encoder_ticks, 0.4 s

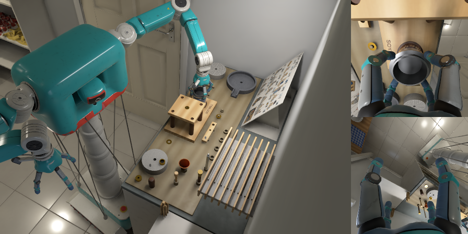R joints 66 91 -38 124 -67 104 144, 328 -360 372, 0 0 -100, 0 100 0, 126, tips 0 -73 123, 72 0 123, 0 72 123, -72 0 123. L joints 52 94 -75 113 -91 63 -94, 353 469 124, 0 -1 -100, -58 -82 1, 78, tips 0 47 123, 45 0 123, 0 -44 123, -46 0 123. Torso joints 590. Base. Camera 952 -543 1279, -39 52 -76, 79 61 1
2794,3087,1620,3459,1284,3230,3682,126,0,-73,123,72,0,123,0,72,123,-72,0,123,2634,3115,1197,3330,1008,2761,983,78,0,47,123,45,0,123,0,-44,123,-46,0,123,590,0,0,2048

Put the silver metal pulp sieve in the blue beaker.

2794,3087,1621,3459,1284,3230,3682,126,0,-73,123,72,0,123,0,72,123,-72,0,123,2624,3104,1192,3323,996,2749,987,63,0,33,121,24,0,119,0,-23,119,-24,0,119,590,0,0,2048
